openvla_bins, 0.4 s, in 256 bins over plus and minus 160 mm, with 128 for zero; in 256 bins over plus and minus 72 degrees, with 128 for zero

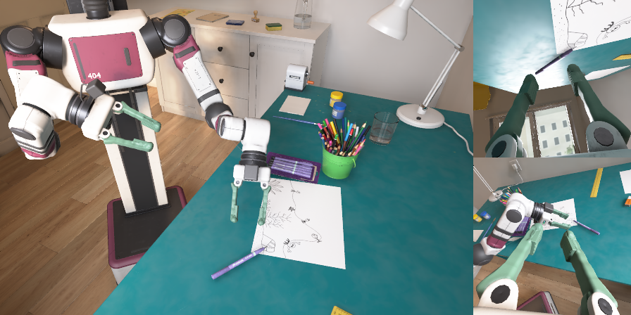R -181 -46 662, 91 35 22, -26 90 -35, 30. L 27 142 756, -10 98 -15, 99 8 -12, 48. Camera 632, 0 -80 -60

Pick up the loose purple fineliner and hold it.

128 128 128 128 128 128 77 121 168 104 128 129 129 122
